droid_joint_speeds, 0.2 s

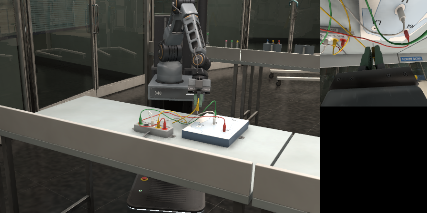R joints -24 29 112 -46 18 68, 534 169 137, 48 -3 -88, 4 100 -1, 10. Torso joints 544. Base. Camera 2110 188 598, -95 -11 -29, -12 99 1

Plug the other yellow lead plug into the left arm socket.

[-0.09, 0.34, -0.05, -1.18, -0.10, 1.34, 1.00, 0.000, 0.000, 0.000, 0.00]
